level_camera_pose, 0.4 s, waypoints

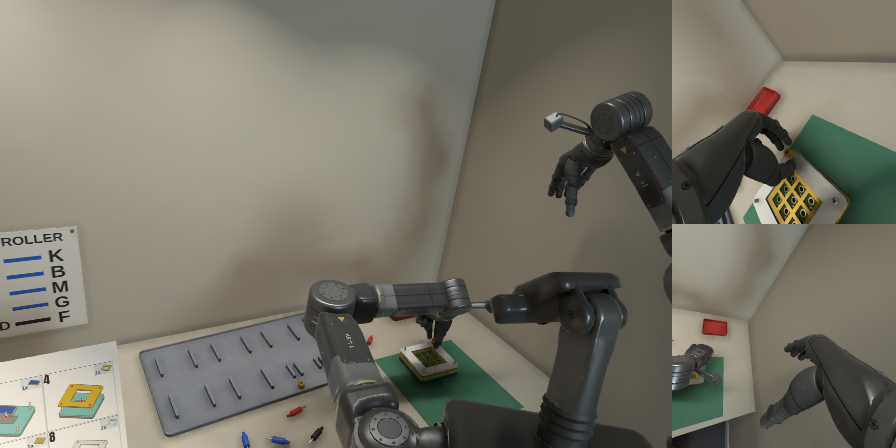R 499 305 945, 0 100 0, 14 0 99, 96, tips 15 -12 123, 21 106 124, 4 106 125, -13 107 122, -28 104 102. L 336 750 1054, 0 100 2, 2 2 -100, 22, tips 15 -29 124, 24 -66 125, 6 -66 125, -10 -40 66, -21 -39 59. Base. Camera 1599, 4 39 92, 99 -10 0
R625576486500600500514500599096t500500500i500500500m500500500r500500500l500500500 L584688513500600502502502400022t500500500i500500500m500500500r500500500l500500500 B500500500

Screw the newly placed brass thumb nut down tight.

L584688513500600501501501400014t500497500i500504500m500506500r500499498 B499500500
